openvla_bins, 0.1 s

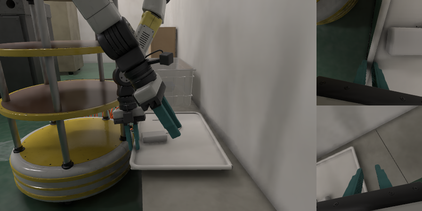R 44 60 560, 51 81 29, -14 41 -90, 32. L -89 152 796, 12 98 16, 99 -12 -2, 14. Camera 450, -1 -94 -33

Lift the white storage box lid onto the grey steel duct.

124 124 119 128 128 128 75 132 133 127 130 124 128 1
